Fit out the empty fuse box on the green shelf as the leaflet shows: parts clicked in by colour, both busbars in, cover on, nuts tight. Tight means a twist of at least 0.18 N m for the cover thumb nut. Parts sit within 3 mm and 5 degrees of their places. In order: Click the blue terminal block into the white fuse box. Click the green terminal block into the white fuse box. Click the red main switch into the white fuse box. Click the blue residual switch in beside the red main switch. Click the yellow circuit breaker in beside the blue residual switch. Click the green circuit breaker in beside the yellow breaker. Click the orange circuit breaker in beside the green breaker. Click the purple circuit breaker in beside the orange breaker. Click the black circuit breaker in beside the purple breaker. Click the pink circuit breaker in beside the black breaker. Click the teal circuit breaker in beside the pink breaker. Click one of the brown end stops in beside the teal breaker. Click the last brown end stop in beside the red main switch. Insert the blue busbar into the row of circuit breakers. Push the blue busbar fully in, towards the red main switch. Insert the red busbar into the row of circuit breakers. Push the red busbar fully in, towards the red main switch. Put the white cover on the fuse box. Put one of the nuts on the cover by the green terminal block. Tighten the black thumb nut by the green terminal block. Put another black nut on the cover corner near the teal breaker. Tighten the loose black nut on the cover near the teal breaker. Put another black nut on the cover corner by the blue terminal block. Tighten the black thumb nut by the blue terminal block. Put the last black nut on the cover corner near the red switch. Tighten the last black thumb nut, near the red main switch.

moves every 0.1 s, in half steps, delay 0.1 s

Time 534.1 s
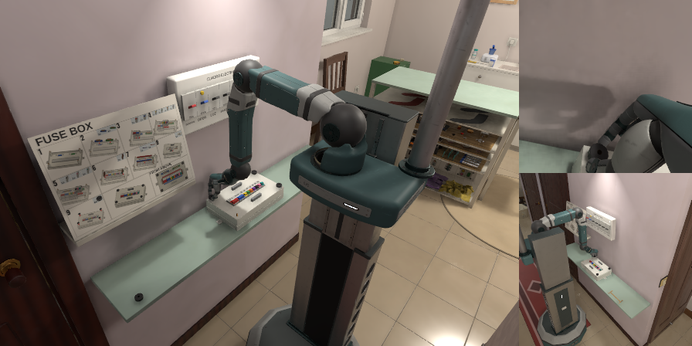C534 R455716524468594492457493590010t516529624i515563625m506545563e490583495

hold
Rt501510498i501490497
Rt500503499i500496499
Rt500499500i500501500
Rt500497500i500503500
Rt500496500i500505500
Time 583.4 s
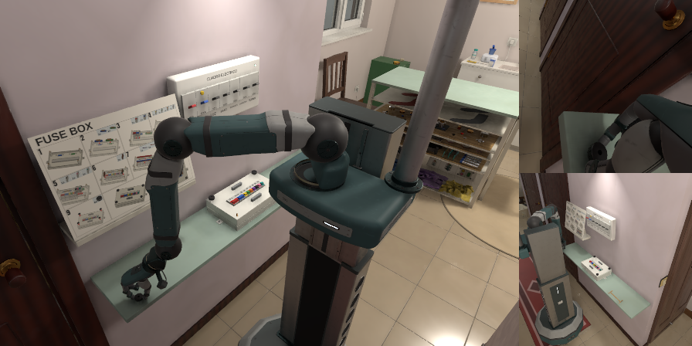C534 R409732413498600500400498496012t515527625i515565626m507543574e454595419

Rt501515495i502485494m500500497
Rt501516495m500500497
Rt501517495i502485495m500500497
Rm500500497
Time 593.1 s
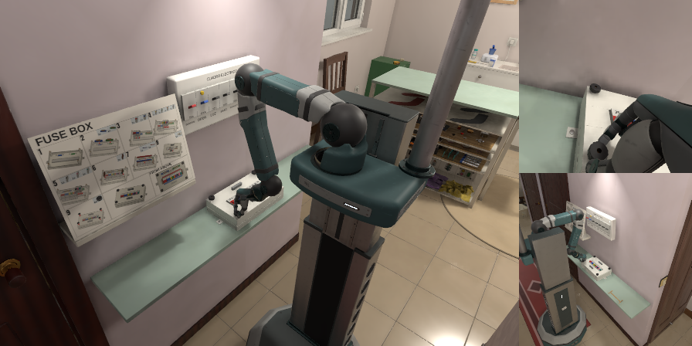C534 R483717499469595489460498592013t515528624i516566626m507545562e491586496

Rt500495500i499506500m499499506
Rm499500506
Ri499500499m500500506
Rm500500505
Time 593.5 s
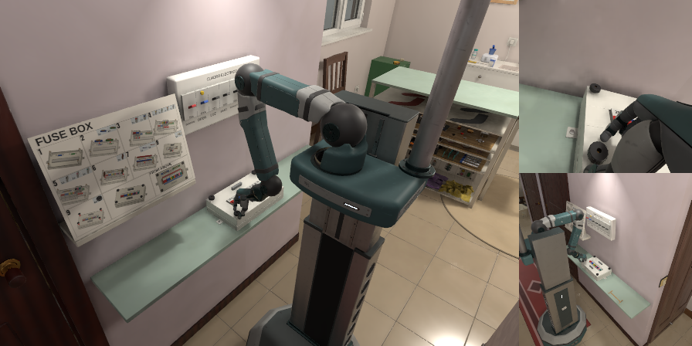C534 R483717499469595489460498592022t515522624i516573626m506544568e491586496

R478502477503498496500i500499500m500499504
R474502477509480483500m500500502
R472500478518462471500
R472500476523452466500m500500501
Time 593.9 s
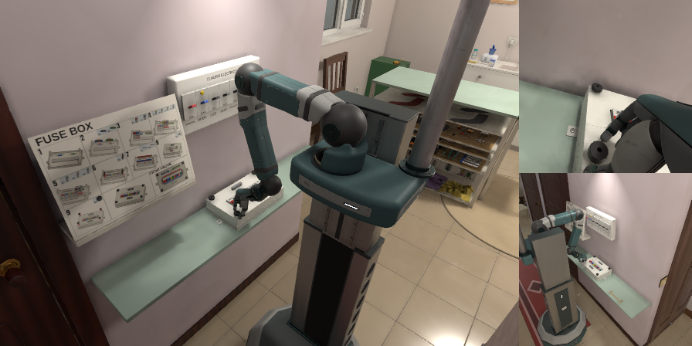C534 R483717499474596490454497589022t515521624i515572625m506544573e491585496

R475500473524452470500
R482500466520464481500
R491502462514480490500
R496504467509494498500
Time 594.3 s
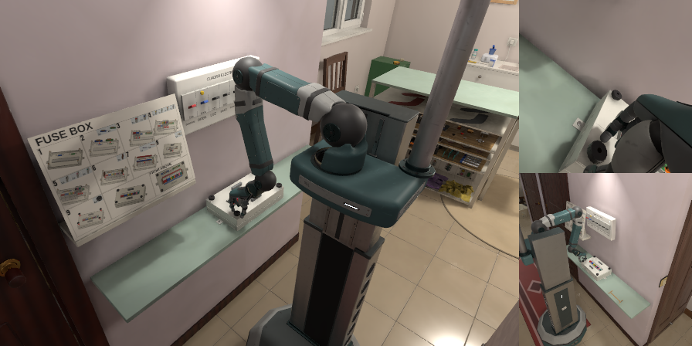C534 R483716498495600500428497569022t515521624i515572625m506544574e489581494

R497504475504502499500
R498504479500506498500
R500502478500506498500
R499502473500506498500i500495499
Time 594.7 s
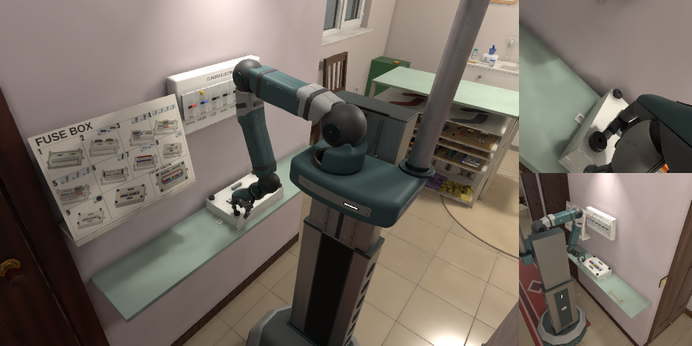C534 R487717498496600503426495567024t515521624i515576626m506544574e490582495

R496504469i500494499
R492504466i500492499
R491502462
R488502459500500500500i501492499
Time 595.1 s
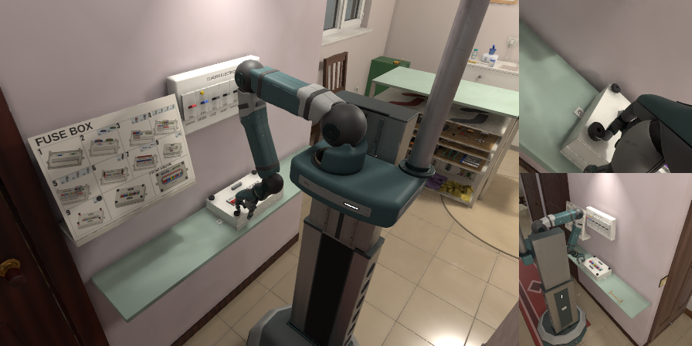C534 R490717497497600503427495569023t515521624i514576625m506544574e491583496

R482502456502498500500i502492499
R476504457502496498500
R470504457500494498500
R465502461500494498500
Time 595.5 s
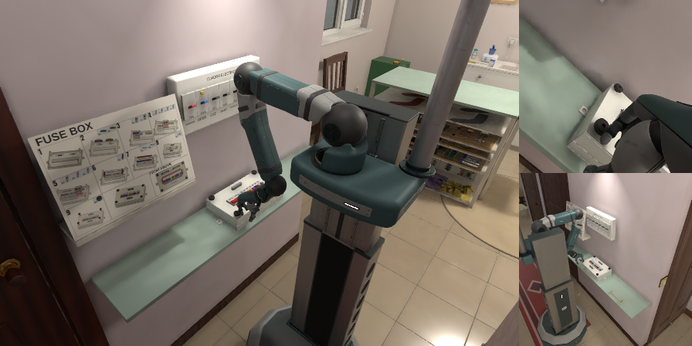C534 R492717493496600503426495567019t515521624i515567624m506544574e490585495

R462502464500496500500i500502501
R461502468502496500500i500504501
R461502472i500506501
R461504478500498498500i499507501
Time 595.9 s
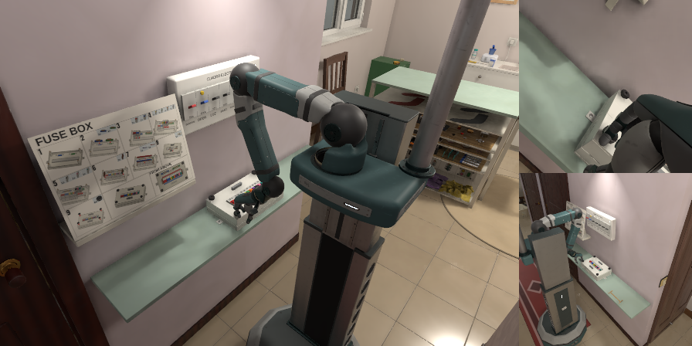C534 R489717491496600503423495564018t515521624i516566625m506544574e487585492

R463504483i499507501
R466502487i499508501
R467502492i498510501
R473502495502504500500i498510501
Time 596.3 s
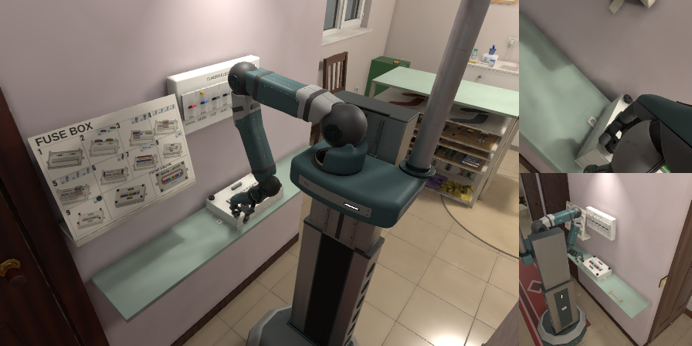C534 R485717491497600503422496563019t515522624i516568625m506544574e486583491

R478502496502506500500
R484502497500508498500
R489502496500508498500i498501500
R491502492502508498500i498499500
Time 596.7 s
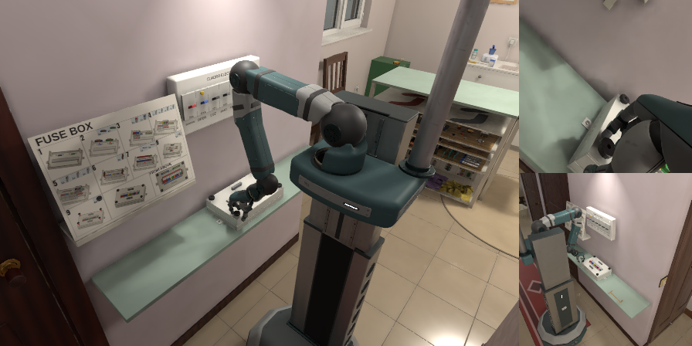C534 R484717495496600503424495565024t515522624i515578626m506544574e488582492

R494502489502508498500i499497500
R497502485i501496499
R498502481502506498500i501495499
R497502475i501494499
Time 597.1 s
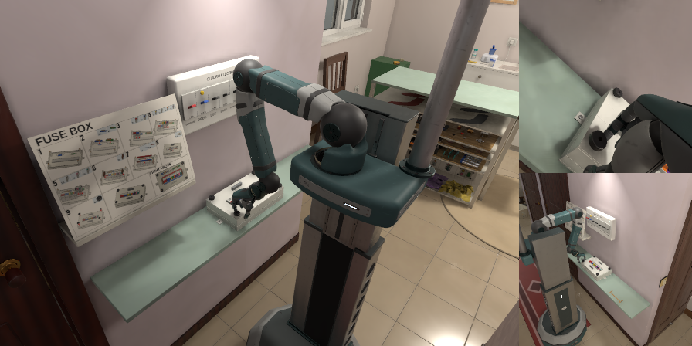C534 R487717498497600503426495568024t515521624i514577626m506544574e490582495

R494502470
R492502466i501494500
R491504462i501493500
R486504459500500498500i502493500
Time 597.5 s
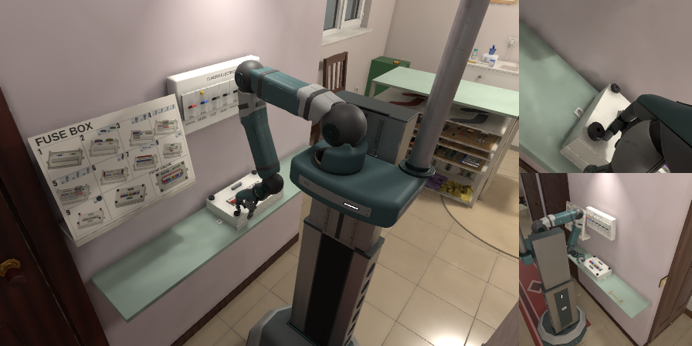C534 R490717497497600504427495569023t515521624i514576625m506544574e491583496

R480502455500498498500i502493499
R476502455500496498500i502494499
R470504457502494498500i502496500
R470504466i501500500
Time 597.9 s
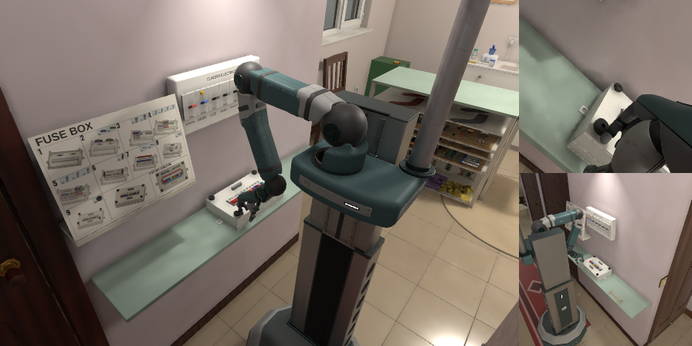C534 R492717493496600503427496568020t515521624i515568625m506544574e490584495

R473504472
Ri500504501
Ri499505501
R476502475i499506501
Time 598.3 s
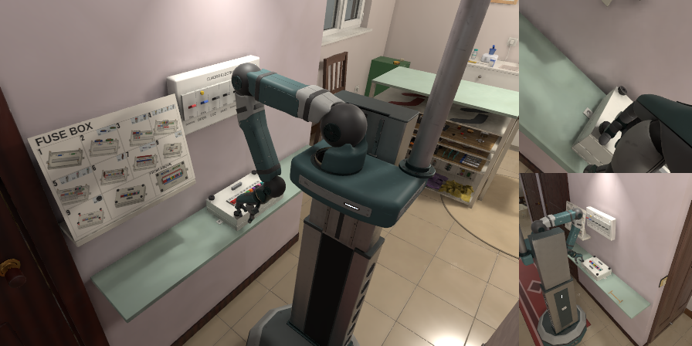C534 R491717492496600503425495566019t515521624i516566624m506544574e489585494

R471502472500498498500i499507501
R465502469500496498500i499507501
R461502470502496500500i499508501
R458504474502496500500i499509501
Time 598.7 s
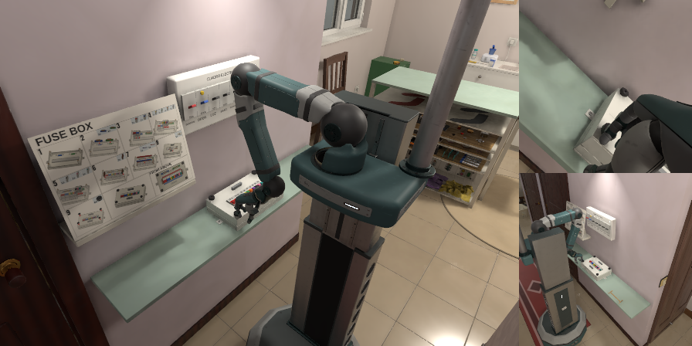C534 R490717491497600503424496565019t515522624i516568625m506544574e488585493

R459504480
R460502484i499510501
R463502489i499511501
R467502492i498511501
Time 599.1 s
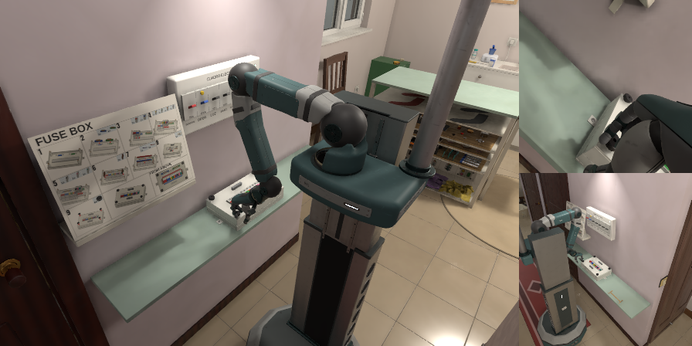C534 R486717491496600503422495563020t515522624i516569625m506544574e486584491

R474502495500504498500
R478502496500506498500
R483502495502506498500i499501499
R487502493502506498500i499498499
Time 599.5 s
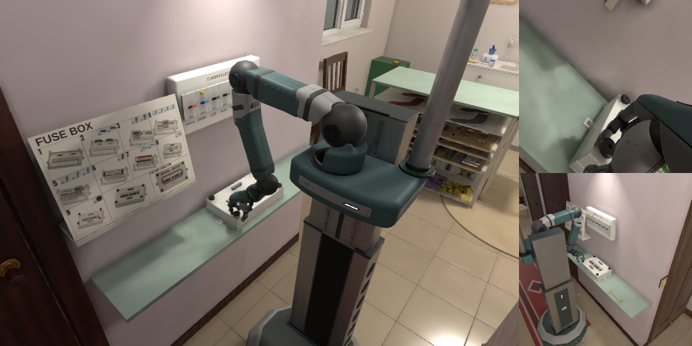C534 R484717494496600503423495564025t515522624i515579626m506544574e487582492

R491502492502508498500i500494499
R494502489500508500500i501494500
R495504483500506498500i501493500
R496504479502506498500i501493500
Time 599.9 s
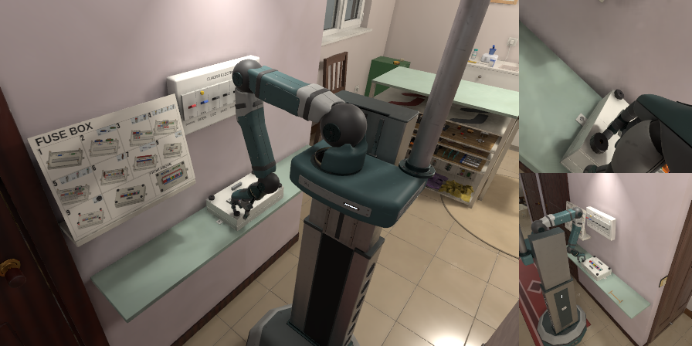C534 R486717497496600503426495567024t515521624i514577625m506544574e490582494

R497502475
R498502469i501492499
R495502464500502498500i501492499
R491502462i501492499
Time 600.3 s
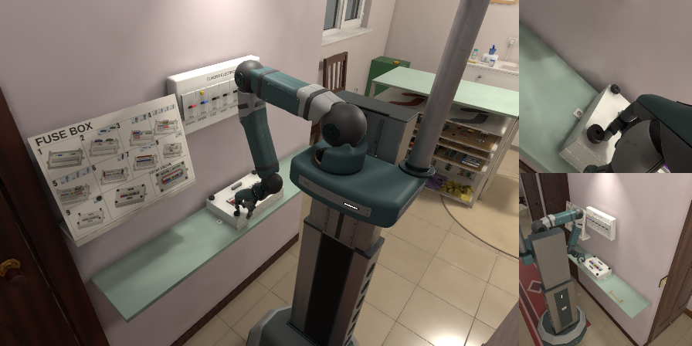C534 R489717497496600504428495569023t515521624i515575626m506544574e491583496

R486502459500498498500i501492499
R480504455i502493499
R476504457502496498500
R470504457502494498500
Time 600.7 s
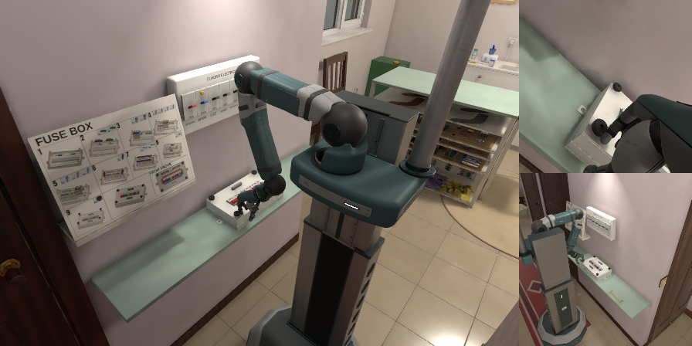C534 R492717494496600503427495568019t515521624i515568625m506544574e490584495

R465504461502494498500i500502500
R464502465502494498500i500503501
R463502468i499505501
R461502472500498500500i499506501
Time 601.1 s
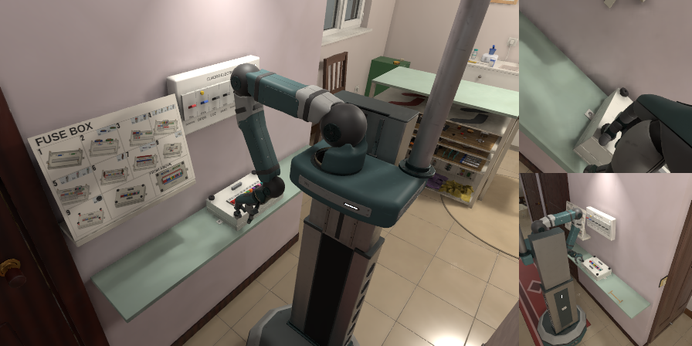C534 R490717491496600503424495565018t515521624i516566624m506544574e488585493

R459502478500498500500i499508501
R463502483i499508501
R466502487i499509501
R467502492502502498500i498510501
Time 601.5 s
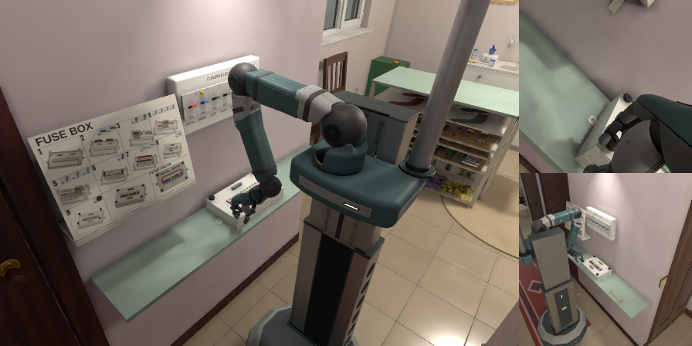C534 R486717491496600503422495563019t515522624i516566625m506544574e486584491

R471504494502504498500i498510501
R478502498502506498500i497510501
R484502497500508498500
R489502496500508498500
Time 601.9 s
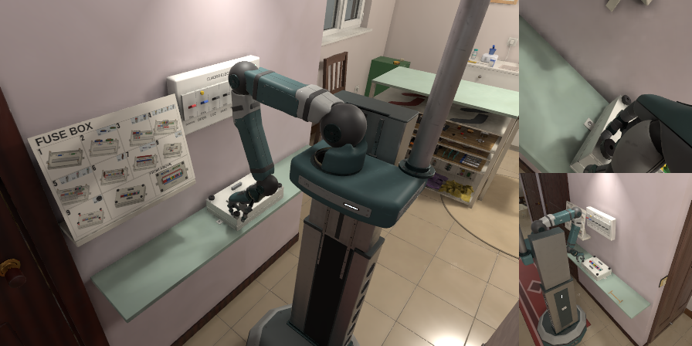C534 R484717494496600503423495564023t515522624i515576626m506544574e487583492

R491502492502508498500i499499500
R494502489502506498500i501495500
R495502485502506498500i501494499
R496502481500506498500i501493499
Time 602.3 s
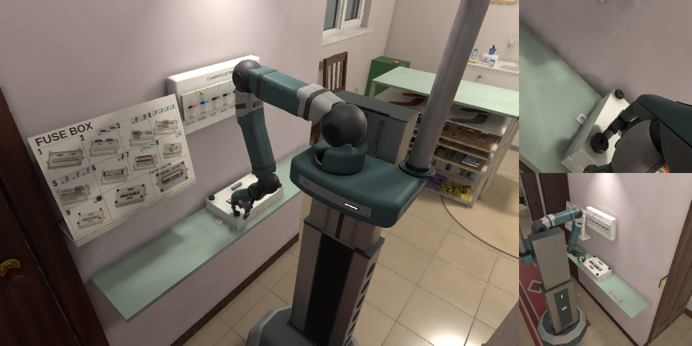C534 R486717497497600503426495567025t515521624i514578626m506544574e490583494

R497502475i501494499
R496502469502504498500i501494499
R495504464
R491504462i501493499
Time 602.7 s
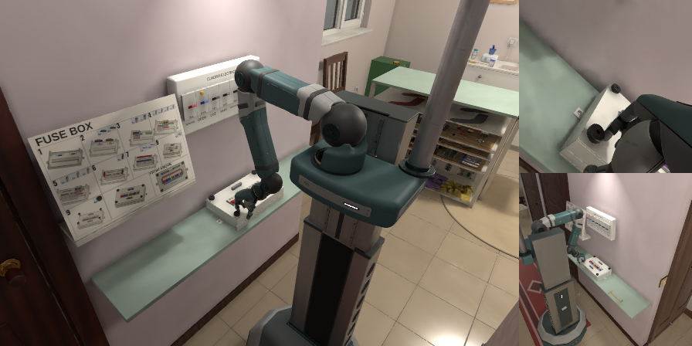C534 R490717497497600503428495569023t515521624i514576625m506544574e491583496

R486502459500498498500i501493500
R482502458i502493500
R479502463
R475504469
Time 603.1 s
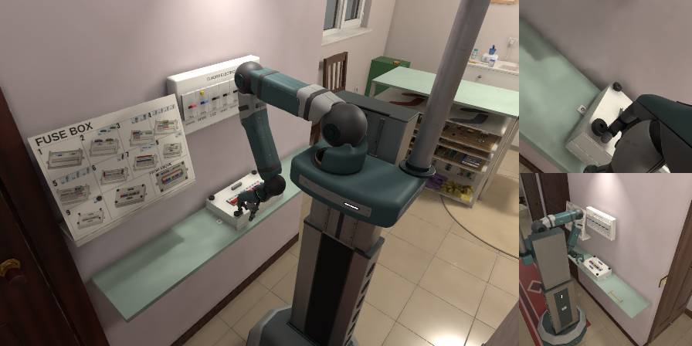C534 R492717495497600503427496568020t515521624i515570625m506544574e491585496

Ri501500500
R474504475502500498500i500502500
Ri500503500
Ri500504501
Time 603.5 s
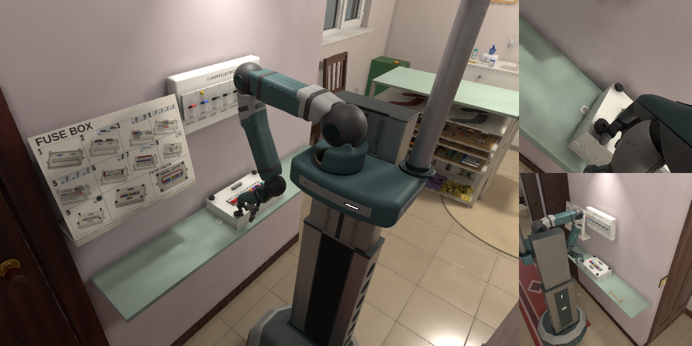C534 R492717494496600503427495568019t515521624i516567625m506544574e490585495

R474502475502500498500i500505501
R473502470502498498500i500506501
R468504465502496498500i500507501
R464504463502494498500i500507501
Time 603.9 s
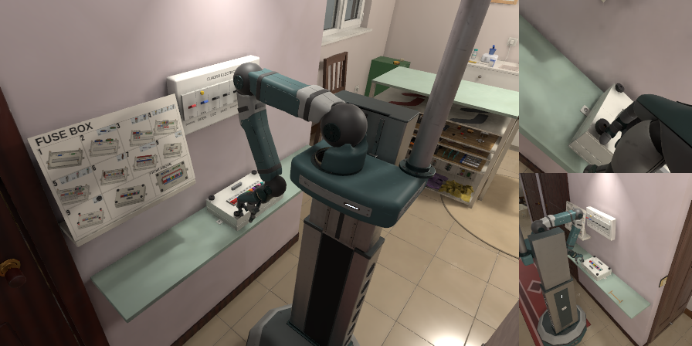C534 R492717493496600503426495567019t515522624i516568625m506544574e490585495

R460502464502494498500i500508501
R459502470500496500500
R456504475500496500500i499509501
R457504479
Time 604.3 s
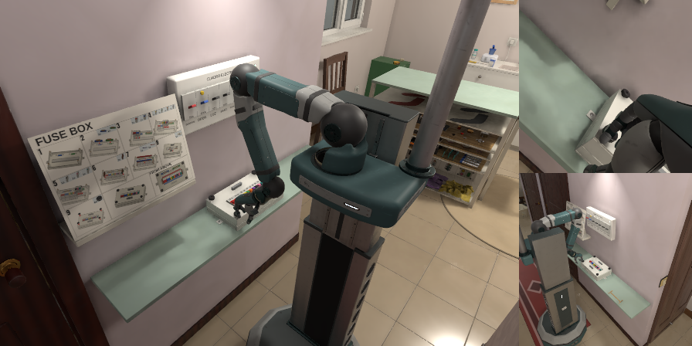C534 R489717490496600503423495564020t515522624i516569625m506544574e487585492

R458502484i498510501
R463502489i498511501
R467502494502502498500
R473502495502504498500
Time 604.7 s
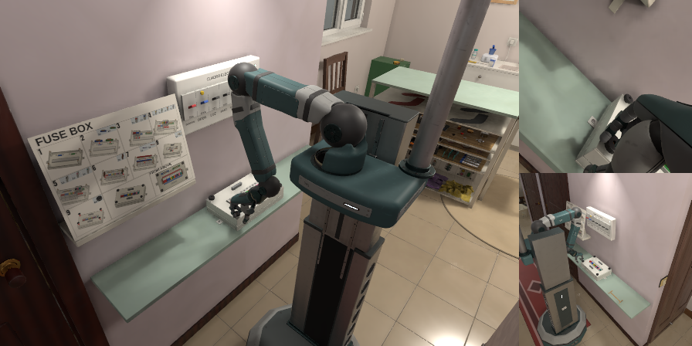C534 R485717491496600503422495563022t515522624i516573626m506544574e486584491

R476502497502506500500
R483502495502506500500i499500499
R487502493502506498500i499497499
R489502492500506498500i500494499
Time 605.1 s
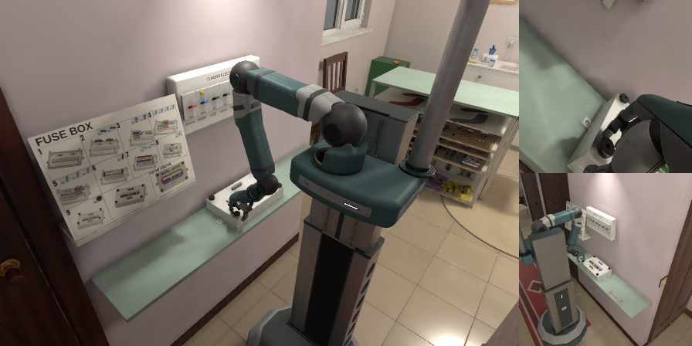C534 R485717495496600503424495565025t515522624i514579626m506544574e488583492

R492502488500508498500i501493500
R497502485i501493500
R498502479502506498500i501493500
R497502475i501493499
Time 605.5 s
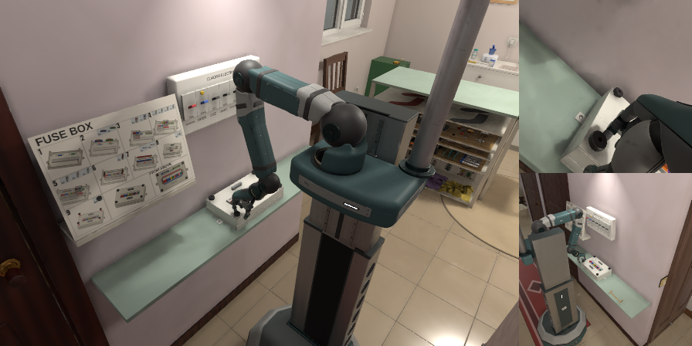C534 R487717498496600503427495568024t515521624i515576626m506544574e490583495

R495502471i501492499
R495502464i501492499
R492504460i501492499
R486504459
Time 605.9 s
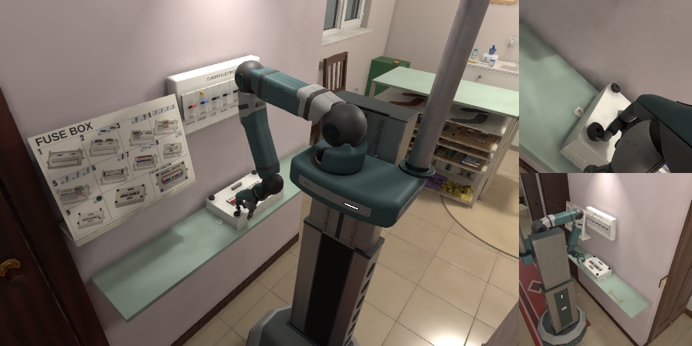C534 R490717497497600503428495569023t515521624i515574626m506544574e491584496

R480502455500498498500
R474502456500496498500
R470504457502494498500i501499500
R467504461502494498500i501501500
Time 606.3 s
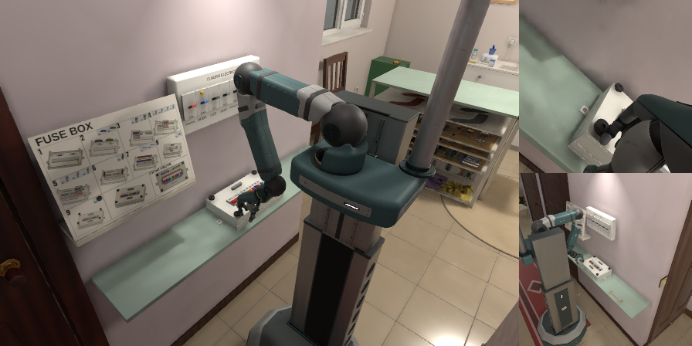C534 R491717493496600503427496568019t515521624i515567624m506544574e490585495

R464502463502494498500i501503501
R461502468i500505501
R461502472500496500500i499505501
R459502478i499506501
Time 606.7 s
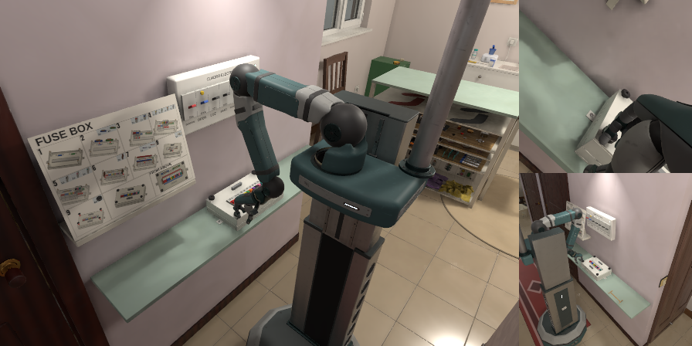C534 R489717491496600503423495564019t515522624i517567625m506544574e487585492

R461502482i499507501
R464502487i499509501
R469502492502502498500i498510501
R473502495i498510501
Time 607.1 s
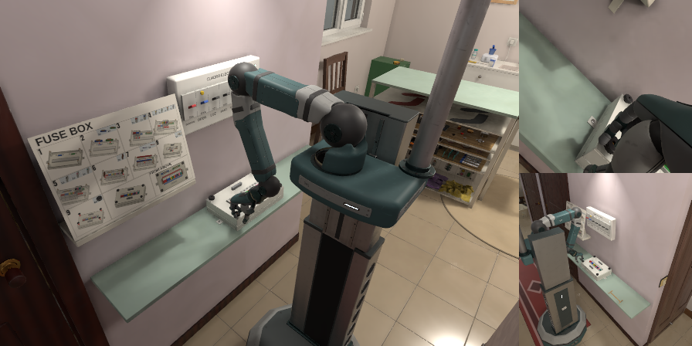C534 R485717491496600503422495563019t515522624i517568625m506544574e486584491

R476502497502506498500i497509501
R482502501
R481502502502506498500
R474502497508492491500i499498499
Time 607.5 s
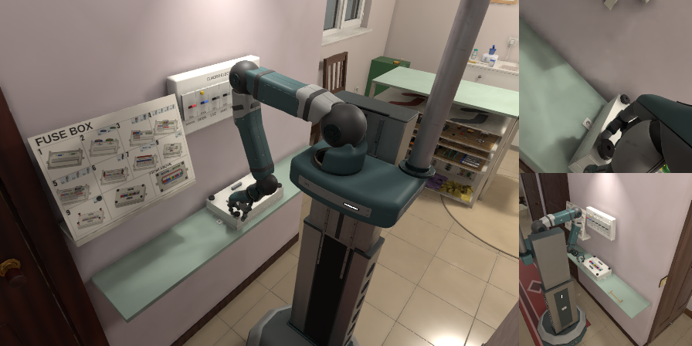C534 R484717495496600503423495564024t515522624i515577626m506544574e488583492

R467500492513476484500i501495499
R469500482522462480500
R475502473530454479500i501497500
R479502470534454484500
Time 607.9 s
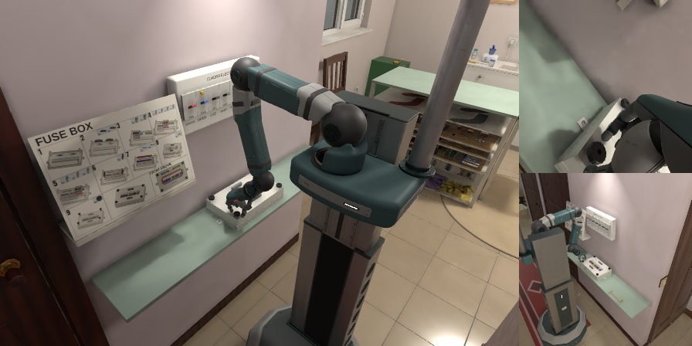C534 R483717499504599512414497551022t515521624i515574625m506544574e488580492

R480504468531460488500
R479504470520476492500
hold
hold
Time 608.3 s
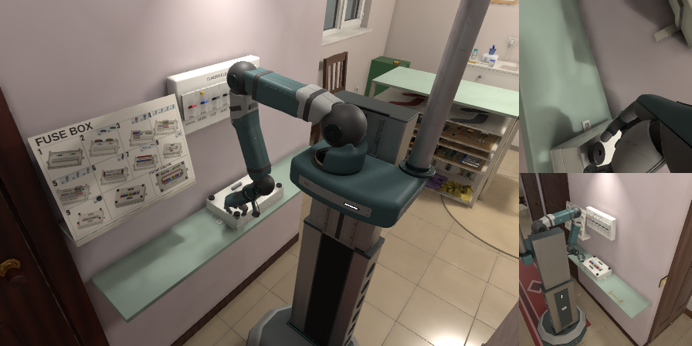C534 R482717498507594533403498524022t515521624i515573625m506544574e486583490

Rt500504500i500495500
hold
Ri500495500
Rt500503500i500495500
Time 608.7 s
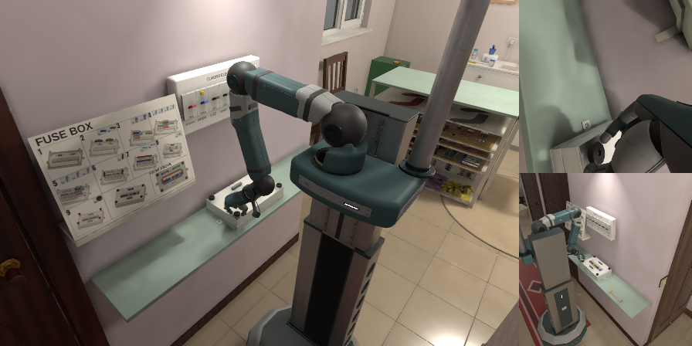C534 R482717498507594534403498524018t515524624i515569625m506544574e485583490

Rt500503500i500495500
Rt500503500i500495500
Rt500504500i500495500
Rt500499500i500499500
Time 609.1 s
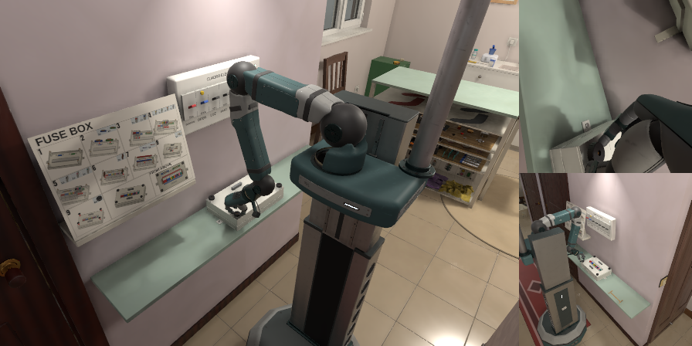C534 R482717498507594534403498524012t515527624i515564626m506544574e485583490

Rt501510498i502489497m500500499
Rt502520494i504479492m500500497
Rt503527490i505473488
Rm500500497
Rt502527490i505473488m500500497
R482502478494510501500m500500497
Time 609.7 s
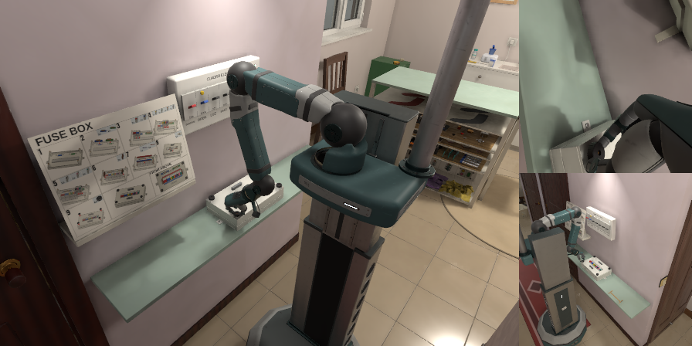C534 R482717498507594534403498524008t516529624i515562625m506544571e485583490

R481500480487520504500m500500497
R481500480482528507500
R481500480480532508500t503527490m500500497
R483500482480532508500
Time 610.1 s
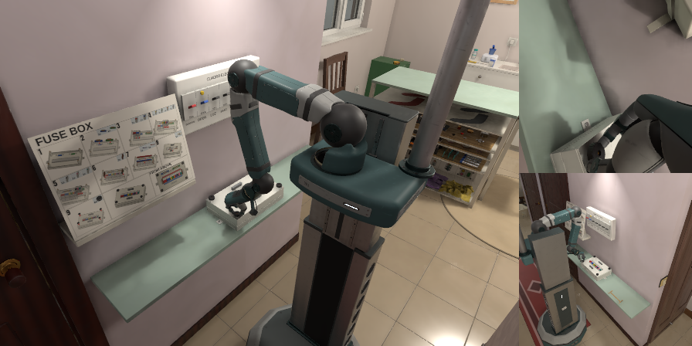C534 R482717498507597524406498535008t514529624i515561625m507544568e486581490

R483502482480532508500t505527490m500500497
R483502482482534511500
R485502483483534513500
R485502483483534513500t507527490m500501498
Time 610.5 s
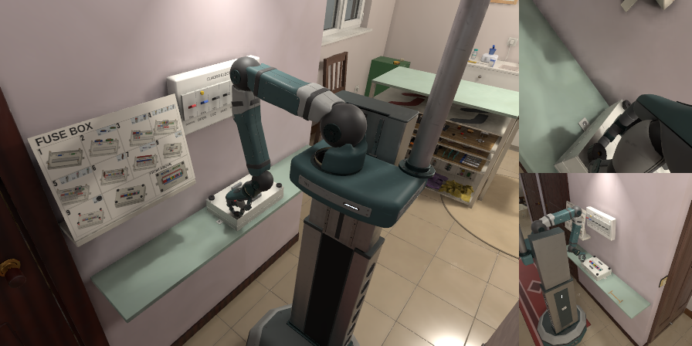C534 R482717498503600508417498556008t512529624i515561625m507544564e488580492

R485502483485534513500
R485502483485534513500
R485502481487532514500
R487502481487534516500t509528490
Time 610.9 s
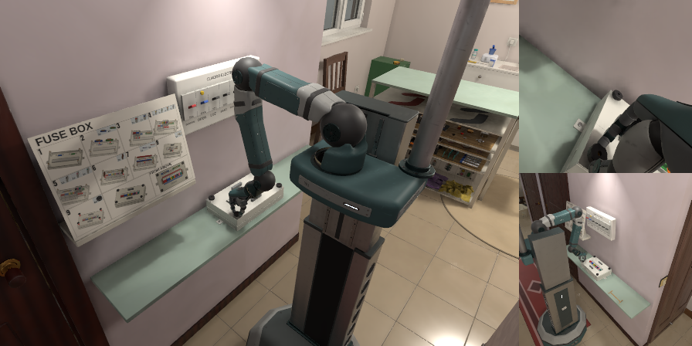C534 R482717499493600497432498573009t511529624i515561625m507545563e489581494

R487504481486534518500
R487504481488534520500
R488504479490534522500t511527490
R490504480490534522500
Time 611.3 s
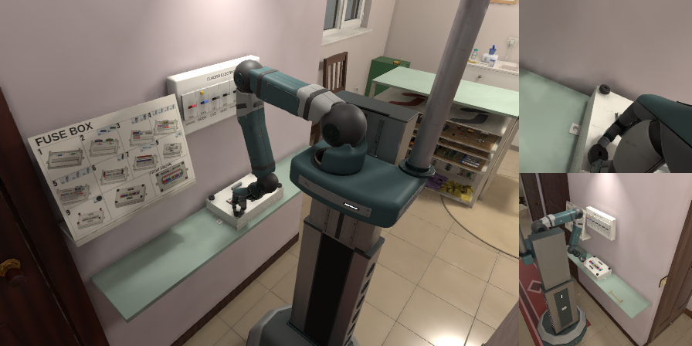C534 R483717499478597490450498587008t510530624i515561625m507545562e490584495

R490506480489534524500t513527490
R490506478490534529500
R490506478492532529500
R488506479494522519500t514527490
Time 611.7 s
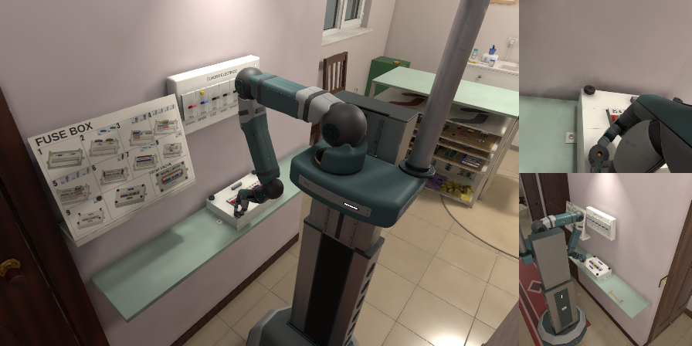C534 R483717499458590490472498596008t509530623i515562625m507545562e491590497

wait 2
Rt512521493i504479492
Rt504507499i501493498
Rt500499500i499501500
Rt500496500i499503500
